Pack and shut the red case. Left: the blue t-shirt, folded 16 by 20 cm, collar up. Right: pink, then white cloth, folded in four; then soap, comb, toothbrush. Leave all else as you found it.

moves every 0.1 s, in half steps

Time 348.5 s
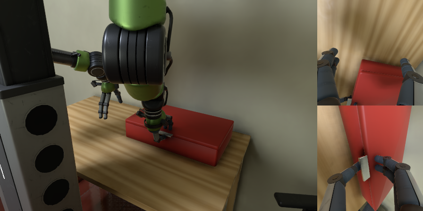C523 R507609444534572560536431562024t500476646i512518647m488517645e490516345 L447601480504600506531493595126t500580643i512421643m488420643e371513420

R498494496i500495498m500494498
Ri500498498m500497499
R499496498i500501499m500501500
Ri500506501m500503501
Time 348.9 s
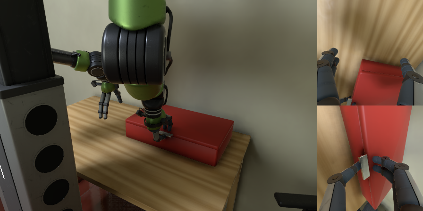C523 R507608443534573559537432563021t500475646i512514644m488513644e490516345 L447600480504600506531493595126t500580643i512421643m488420643e371513420

Rt500501499i500508502m500507502
Ri500508502m500509502
Ri500505501
Rm500505501
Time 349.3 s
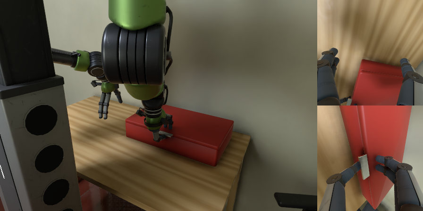C523 R507608443534573559537432563029t500475646i512522646m488521646e490516345 L447600480504600506531493595126t500580643i512421643m488420643e371513420

Rm500503501
Ri500501500 L499498498
R499500498t500501499i500502500m500502500 L497496499
R498500496 L494490496
R498502494t500499500i500503500m500503500 L491486495
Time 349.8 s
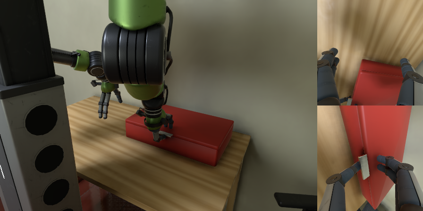C523 R507608443534573559537432563032t500475645i512524647m488524646e490516345 L447600480504600506531493595126t500580643i512421643m488420643e371512420

R496502491 L488482492
R493502488t500496500i500504500m500504500 L485480491
R491500484 L485478489
R489500483498500501500t500495500i500504500m500504500 L485476489
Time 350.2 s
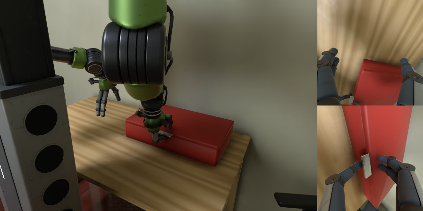C523 R506608442534573559537432563038t500472645i512527647m488527646e491516343 L445597479504600506531493595126t500580643i512421643m488420643e368511418

R489498479t500496500i500504500m500504500 L485476491
R487494475496500502500t500496500i500504500m500504500 L485476491
R486490471495500504500t500495500i500505500m500505500 L485478491
R486486471493500505500m500504500 L485478491
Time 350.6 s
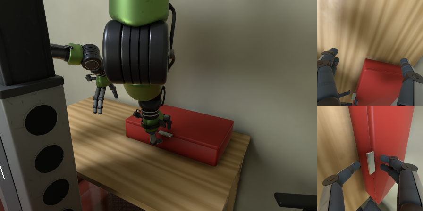C523 R504607438533574558537433564047t500467645i512532647m488532646e491515340 L443593477504600506531493595126t500580643i512421643m488420643e365509417

R488480470490500506500t500494500i500506500m500506500 L485478489
R490470472488500507500i500504500m500504500 L485476489
R494460470486500508500t500494500i500507500m500507500 L485476491
R499452470486500508500i500504500m500504500 L485476491
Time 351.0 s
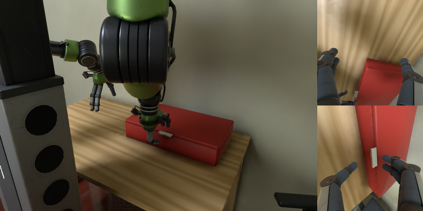C523 R503603433530579553540439568058t500461645i512537647m488537646e491513337 L440589476504600506531493595126t500580643i512421643m488420643e362507415

R502448473486500508500t500493500i500507500m500507500 L485478491
R503446475486500508500t500496500i500504500m500504500 L485478491
R504448479486500508500t500493500i500507500m500508500 L485478489
R507450480486500508500t500497500i500504500m500504500 L485476489
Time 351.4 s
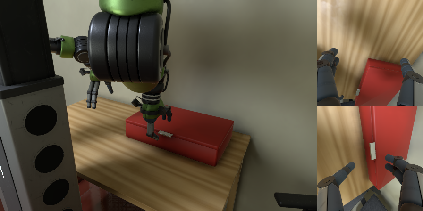C523 R503595429527584547542446573070t500455645i512543647m488543646e488512334 L438586474504600506531493595126t500580643i512421643m488420643e359505414

R508450482486500508500t500492500i500508500m500508500 L485476491
R509450481486500508500t500497500i500504500m500503500 L485476491
R510450483486500508500t500492500i500508500m500508500 L485476491
R512450482486500508500t500497500i500503500m500503500 L487478490
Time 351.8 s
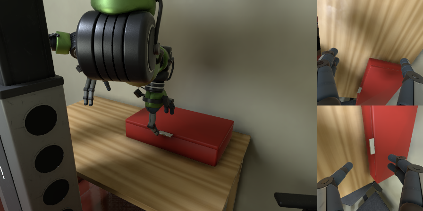C523 R504587425522589540544454577083t500449645i512550647m488549647e485512334 L436582473504600506531493595126t500580643i512421643m488420643e356503413

R511452485488500507500t500492500i500508500m500508500 L488480492
R512456486490502506500t500497500i500503500m500503500 L488482492
R510466492491502504500t500495500i500506500m500506500 L491484495
R508478494493500503500t500497500 L494488496
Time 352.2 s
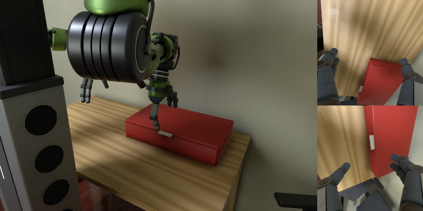C523 R506580423519592535546460579095t500444645i512555647m488555647e482512335 L434579471504600506531493595126t500580643i512421643m488420643e353501412

R506488498m500503500 L497494497
R504494498498500501500
hold
R500500500 L500500500
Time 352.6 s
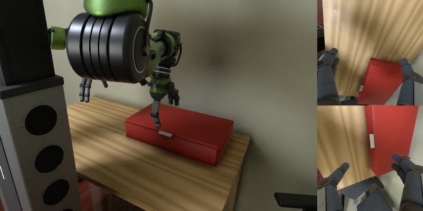C523 R507578423519593533547462580100t500441645i512558647m488558647e482512336 L433578471504600506531493595126t500580643i512421643m488420643e353500412

hold
hold
hold
hold
